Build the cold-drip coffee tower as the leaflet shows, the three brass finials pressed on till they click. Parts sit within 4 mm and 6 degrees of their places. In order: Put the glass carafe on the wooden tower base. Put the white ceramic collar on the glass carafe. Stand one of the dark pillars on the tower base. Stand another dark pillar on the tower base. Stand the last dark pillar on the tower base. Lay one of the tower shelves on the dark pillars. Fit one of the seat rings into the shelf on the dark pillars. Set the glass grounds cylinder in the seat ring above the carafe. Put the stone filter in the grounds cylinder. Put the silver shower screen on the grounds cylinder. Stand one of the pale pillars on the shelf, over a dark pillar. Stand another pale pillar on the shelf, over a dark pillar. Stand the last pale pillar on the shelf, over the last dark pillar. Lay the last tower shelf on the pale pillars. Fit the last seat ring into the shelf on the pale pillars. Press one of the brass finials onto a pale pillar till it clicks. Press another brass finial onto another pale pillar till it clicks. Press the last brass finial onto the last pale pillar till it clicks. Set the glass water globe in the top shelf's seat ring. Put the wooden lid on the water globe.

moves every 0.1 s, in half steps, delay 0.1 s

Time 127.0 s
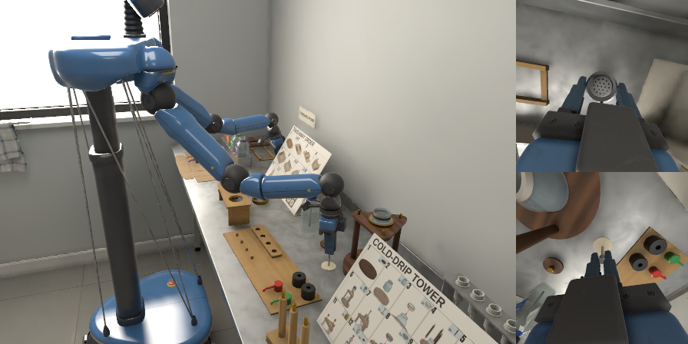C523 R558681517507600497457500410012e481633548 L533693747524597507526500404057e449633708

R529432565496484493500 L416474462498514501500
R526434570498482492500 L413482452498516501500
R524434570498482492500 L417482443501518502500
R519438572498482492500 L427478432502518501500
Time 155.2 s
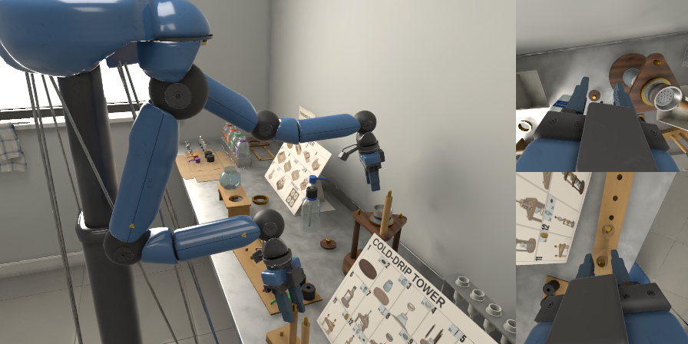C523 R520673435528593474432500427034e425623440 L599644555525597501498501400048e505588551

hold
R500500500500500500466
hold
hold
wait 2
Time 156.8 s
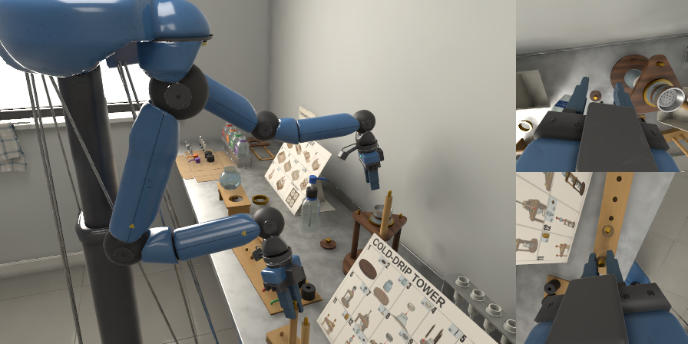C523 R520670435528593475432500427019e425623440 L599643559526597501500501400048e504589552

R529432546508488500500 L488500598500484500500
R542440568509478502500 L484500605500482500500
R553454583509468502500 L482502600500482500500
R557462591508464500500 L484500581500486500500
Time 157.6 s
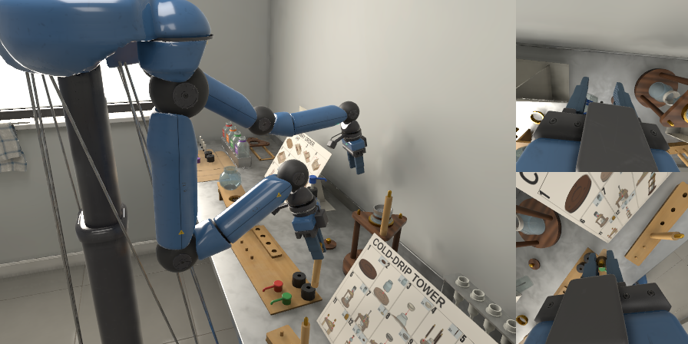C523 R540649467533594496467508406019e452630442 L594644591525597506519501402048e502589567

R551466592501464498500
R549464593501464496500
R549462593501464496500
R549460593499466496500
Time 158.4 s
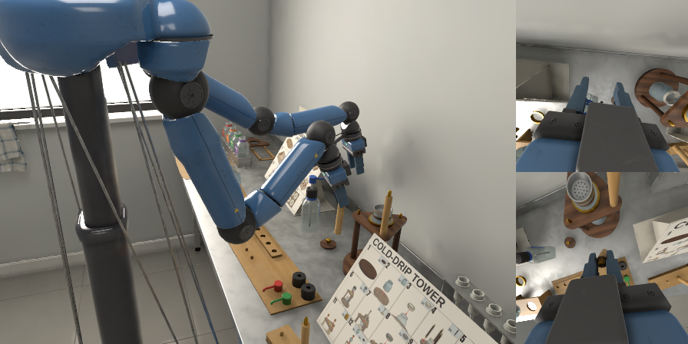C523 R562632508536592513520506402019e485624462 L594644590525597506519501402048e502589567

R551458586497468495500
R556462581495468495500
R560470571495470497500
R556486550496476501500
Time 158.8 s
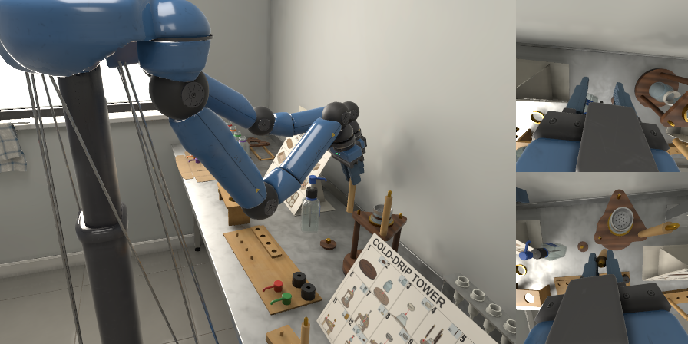C523 R574624527535592518543501410019e499615474 L594644591525597506519501402048e502589567

R546502527497482503500
R527506508
R508502500
hold
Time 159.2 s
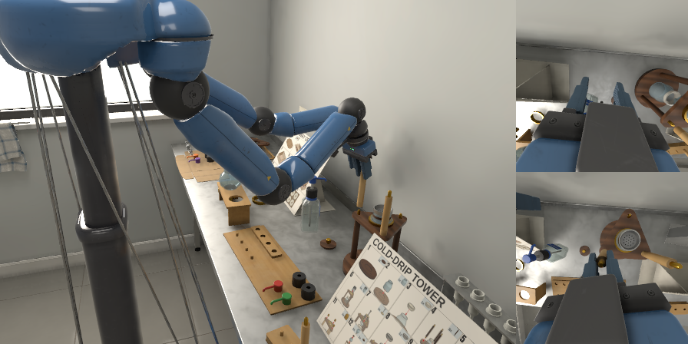C523 R583624533531593520553500415019e507607480 L594644591525597506519501402048e502589567

hold
hold
hold
hold
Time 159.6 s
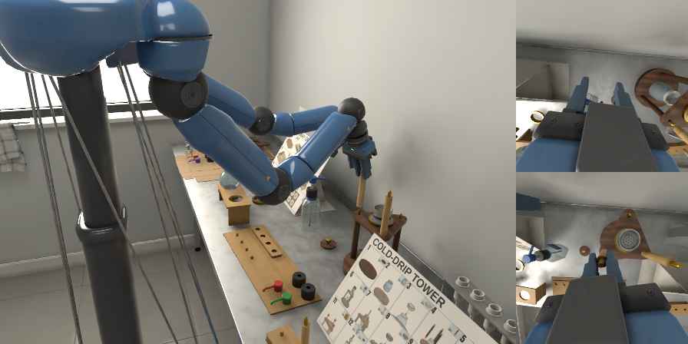C523 R582623532532593520553500415019e507607480 L594644590525597506519501402048e502589567

L501498502
hold
hold
hold
R498510499
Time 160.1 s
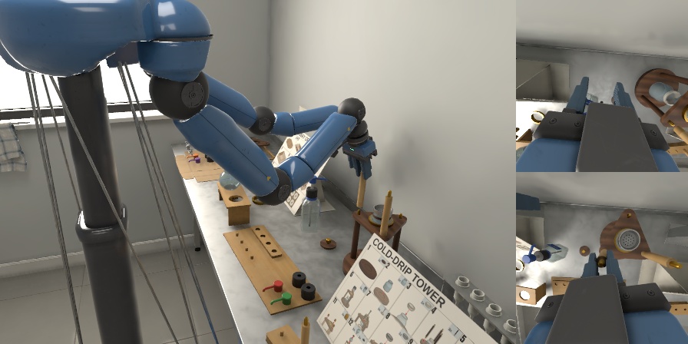C523 R583624532531593520553500415019e507607480 L594644591525597506519501402048e502589567

R498520499499498498500
R499522498
R500520500
R500520500
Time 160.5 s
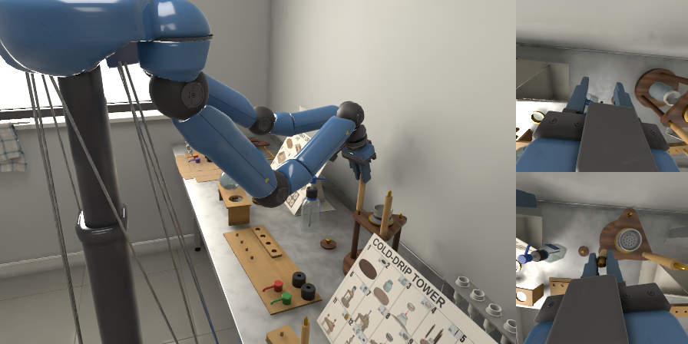C523 R582627532532593520553500416019e506609479 L594644591525597506519501402048e502589567

R498518501
R498510499
R500502500
hold
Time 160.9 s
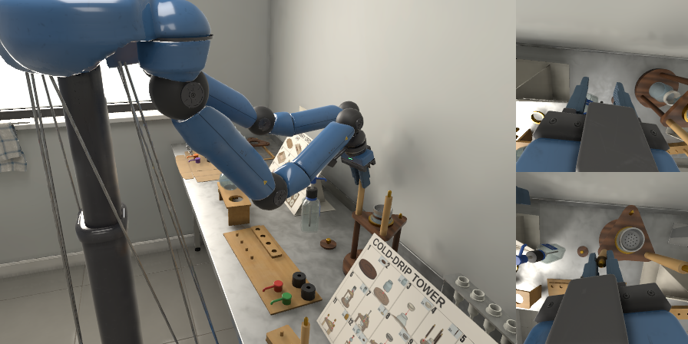C523 R582631532532593520553500415019e505610478 L594644591525597506519501402048e502589567

R500500500
R500500500500500500515
hold
hold
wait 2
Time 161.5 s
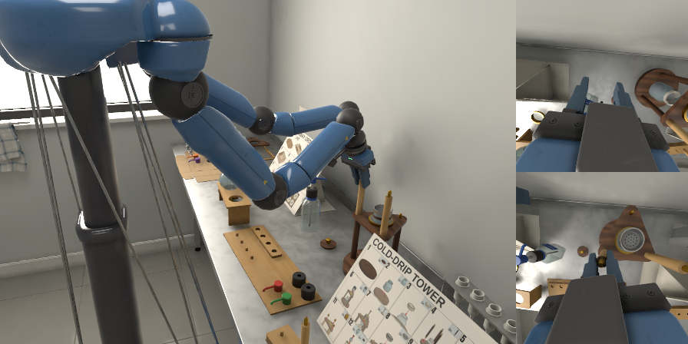C523 R582631532532593520553500415026e505610478 L594644591525597506519501402048e502589567

hold
R500496500
R500474500
R499448496500502500500
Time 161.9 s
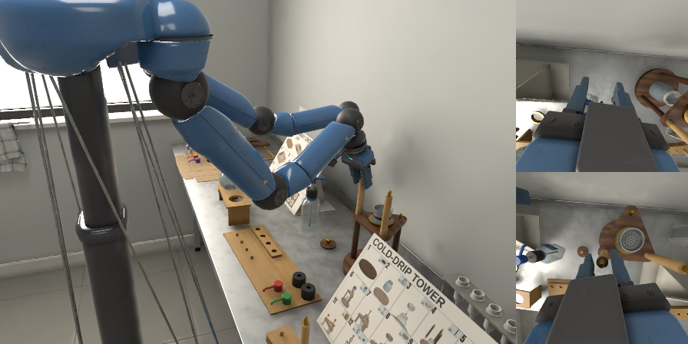C523 R582630532532593520553500415034e505610478 L594644591525597506519501402048e502589567

R497434482500508500500
R496436462502514499500
R493468434504524499500
R489506408504534499500
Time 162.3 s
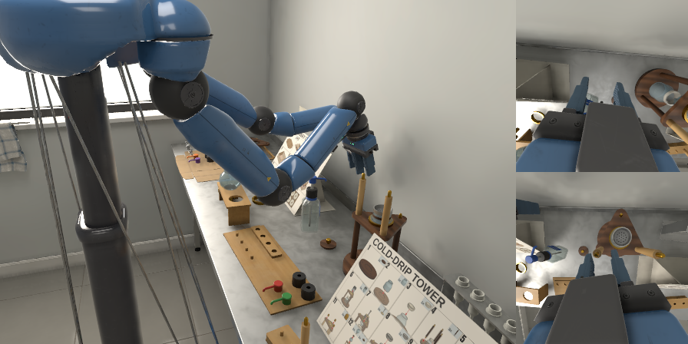C523 R582617526534592519546501411034e508607479 L594644591525597506519501402048e502589567

R482526397504538499500
R478530400504538499500
R475532403504536499500
R472530406504536501500 L498500501
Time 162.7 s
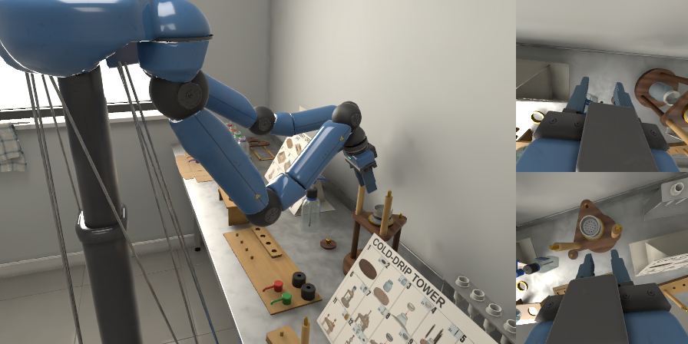C523 R578622504539591511520504402034e501616468 L594643591525597506519501402048e502589567

R468528409502538501500
R466528410502538501500
R463528413502538499500
R461526415502538499500
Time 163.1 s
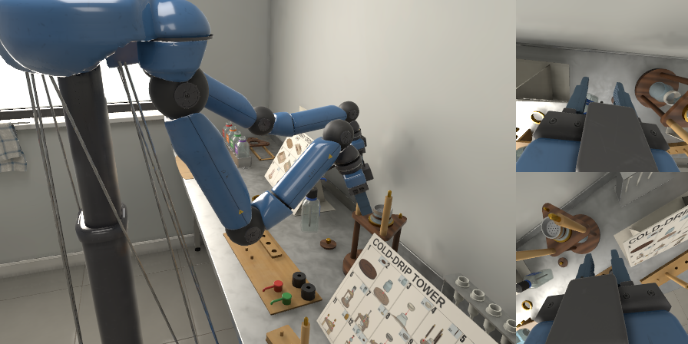C523 R571629484541591503491507401034e490623458 L594644591525597506519501402048e502589567

R460524417502536501500
R459522420502536501500
R455522423502538501500
R454520425501538502500
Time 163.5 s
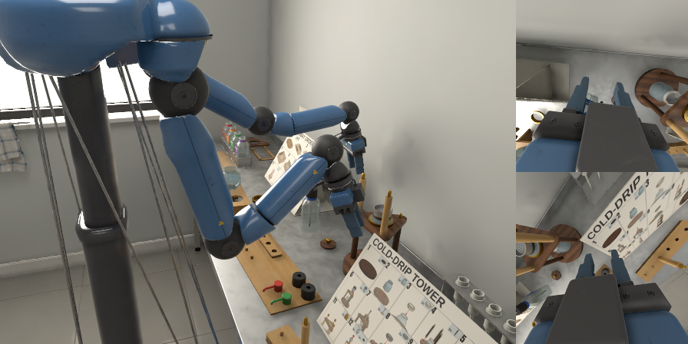C523 R561634466540591493463509407034e478628451 L594644591525597506519501402048e502589567

R454520427500538500500
R453520431500536500500
R452520434501536502500
R450520436501538502500
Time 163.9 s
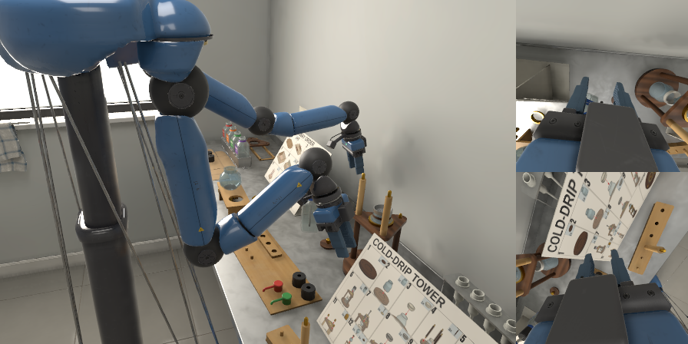C523 R551639450536592483438510422034e466630446 L594644591525597506519501402048e502589567

R451522438499538502500
R450522441499538502500
R448524443499538502500
R449528447497536505500
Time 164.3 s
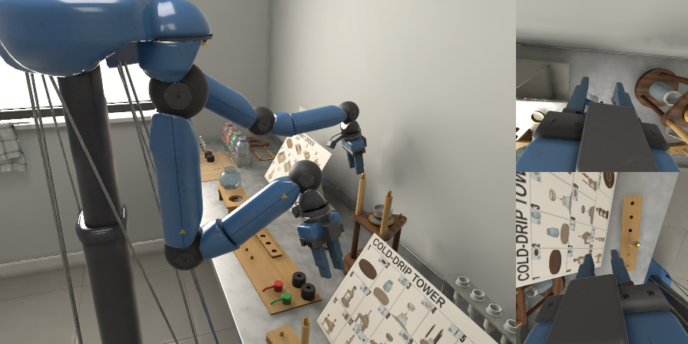C523 R540644436528592474418509443034e456630444 L594644591525597506519501402048e502589567

R448534449498536507500
R449540453496534507500
R456542466496524507500
R466540480496514509500
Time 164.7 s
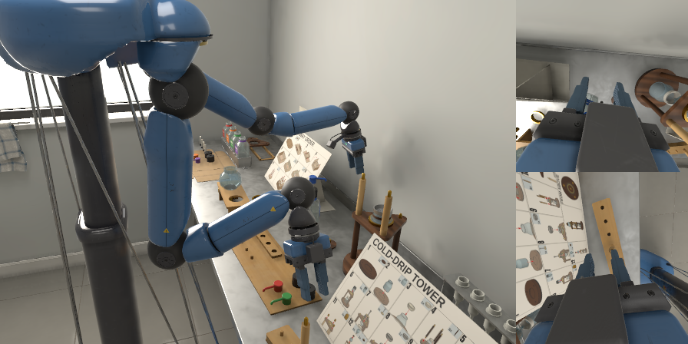C523 R528652426516593466406503466034e447629444 L594644591525597506519501402048e502589567

R481524490
hold
R500498500500500500500
hold
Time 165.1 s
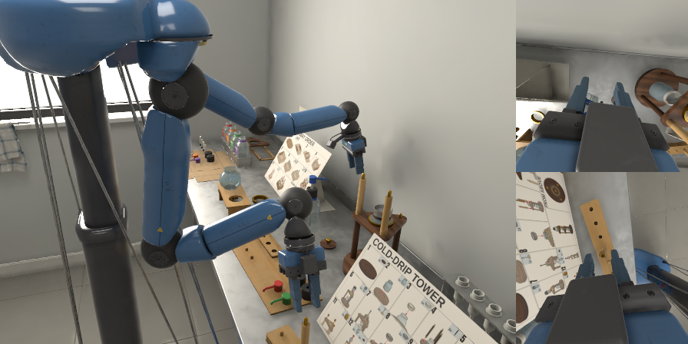C523 R525656424511593464405500470034e443629444 L594644591525597506519501402048e502589567

R500502500
R502518499
R502534499500502500500
R500542500
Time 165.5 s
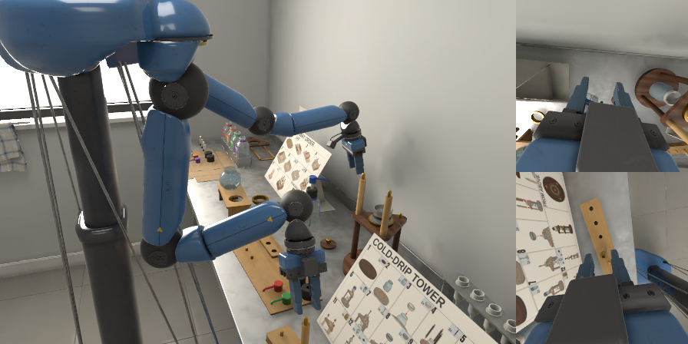C523 R525659424511593464405500470034e443629444 L594644591525597506519501402048e502589567

R500544500
R500542500
R500540500
R500534500
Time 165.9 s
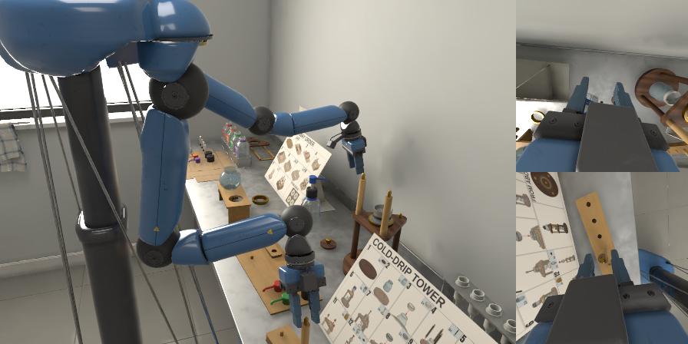C523 R525669424511593464404500471034e441628444 L594644591525597506519501402048e502589567

R500524500
R500512500
hold
hold
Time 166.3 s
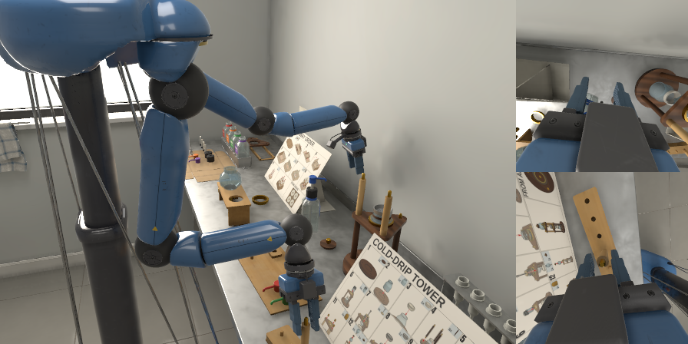C523 R525673424511593464404500471034e440628444 L594644591525597506519501402048e502589567

R498498501502500499466
hold
R500500500500500500500
hold
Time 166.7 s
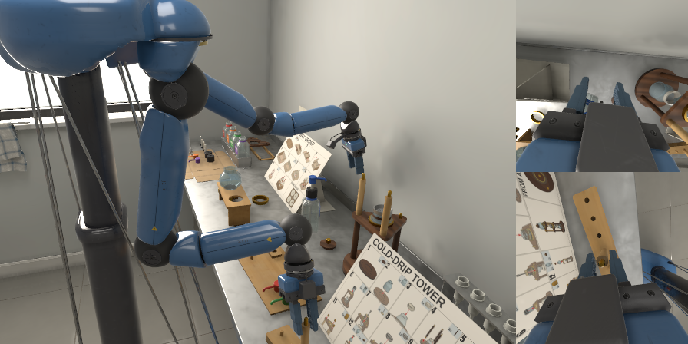C523 R525673424511593465404500471021e439628444 L594644591525597506519501402048e502589567

hold
hold
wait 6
R500478500
R504456499499500498500
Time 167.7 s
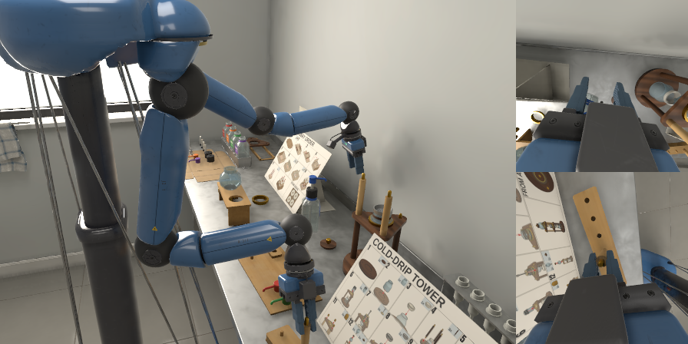C523 R525673424511593465404500471019e440628444 L594644591525597506519501402048e502589567

R529440501500500492500
R558432500500502485500
R572426498501502479500
R575422495502502477500
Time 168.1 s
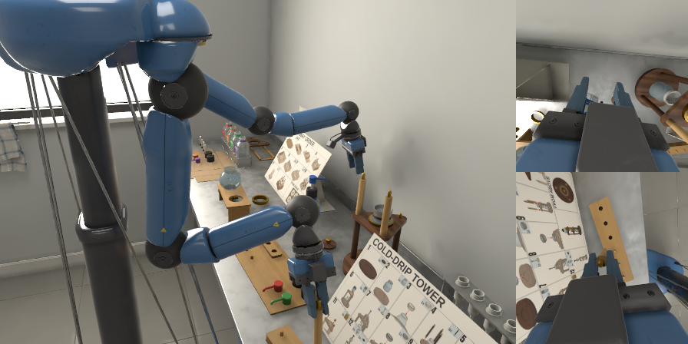C523 R534659424518592465404508472019e446629444 L594643591525597506519501402048e502589567

R572418492502502477500
R567414489500504477500
R562410484500504477500
R559410479500502477500
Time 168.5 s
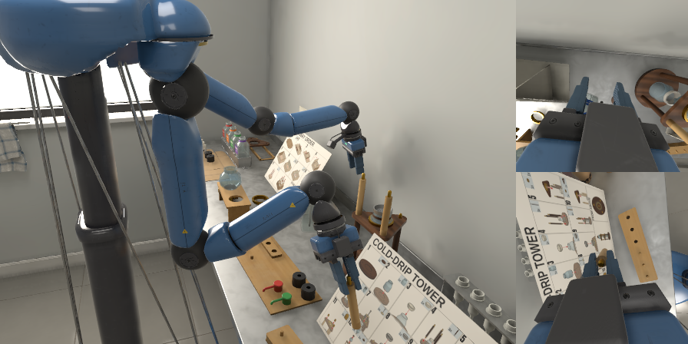C523 R550640422533588465407525474019e460630444 L594644591525597506519501402048e502589567

R553410472500500477500
R551410466499500480500
R551414458496498485500
R552418453495494489500
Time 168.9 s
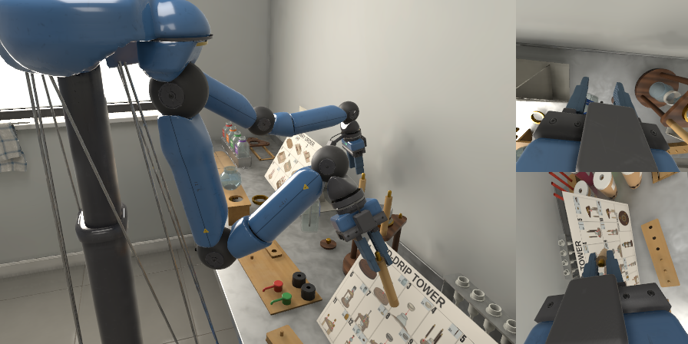C523 R562620415547581465412539474019e475629443 L594644591525597506519501402048e502589567

R561432457493486496500
R572446465490478503500
R579466486490472509500
R579484509491468513500
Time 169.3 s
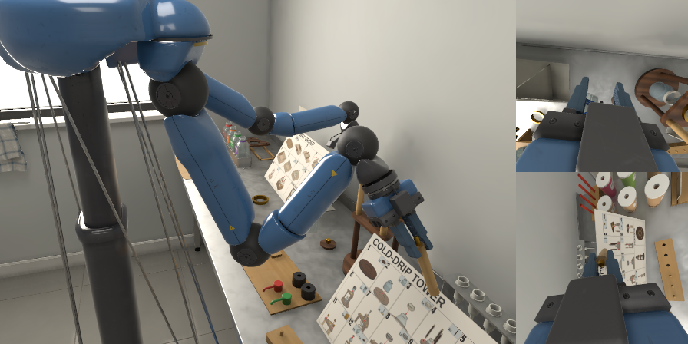C523 R576606406552579467416538461019e494623437 L594644591525597506519501402048e502589567

R577496528493466514500
R573502541493468514500
R570506554493468514500
R567508567495466514500
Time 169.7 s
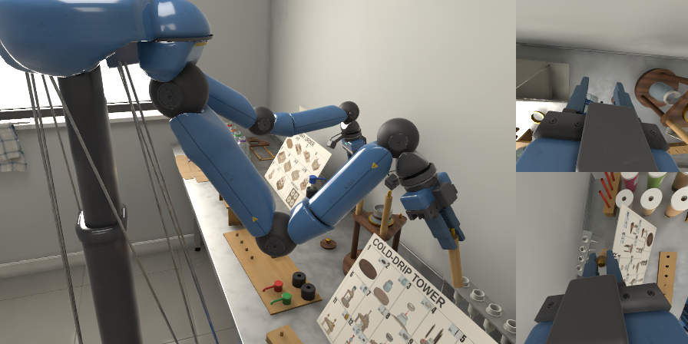C523 R593606413550583475425526439019e508615436 L594644591525597506519501402048e502589567

R563508577495466514500
R559508584495466512500
R554508589497466511500
R549508595496468509500
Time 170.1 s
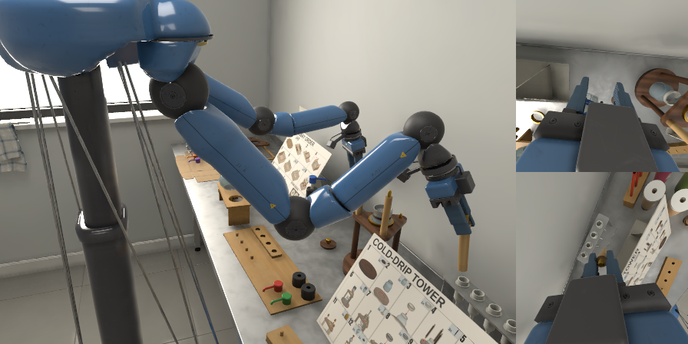C523 R608608430546587484442516420019e518608441 L594644591525597506519501402048e502589567

R540508597496468509500
R534508601496468509500
R528508602496470507500
R523510606495470505500
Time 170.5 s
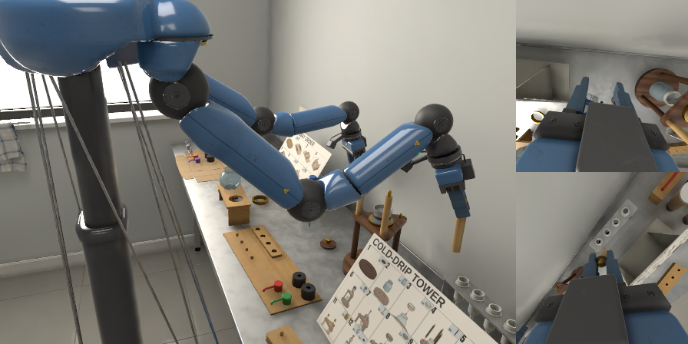C523 R617610452542590492462509408019e525602449 L594644591525597506519501402048e502589567

R517510605495470505500
R512508604497472505500
R507508606497472505500
R501512607495472505500
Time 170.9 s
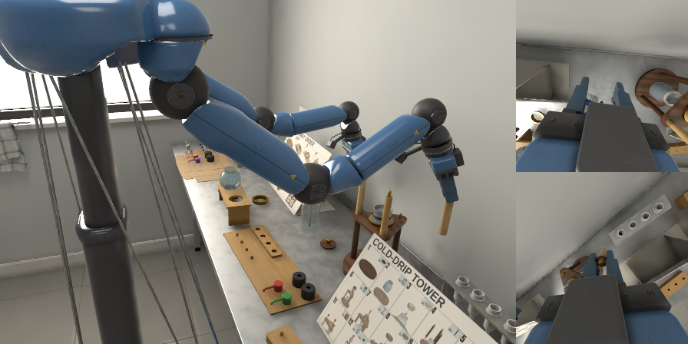C523 R621613475539592498483505402019e528596459 L594644591525597506519501402048e502589567

R497512606497472503500
R492512603497472503500
R488514604499472502500
R483518603498474501500
